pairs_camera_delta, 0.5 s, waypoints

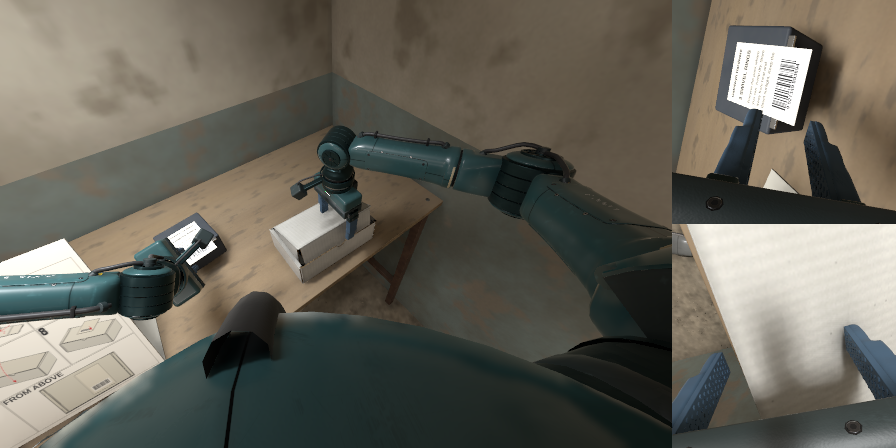R 1 -9 651, -1 62 78, -61 -63 49, 92. L -315 78 564, -29 -6 96, 53 83 21, 35. Base. Camera 614, 0 -63 -78

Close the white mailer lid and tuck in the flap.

R: position x=+11 y=+24 z=+4 rotation rx=-0.5 ry=+0.3 rz=-0.2 grip=+12 | L: position x=+0 y=+0 z=+0 | base forward=+0 left=+0 turn_left=+0.0
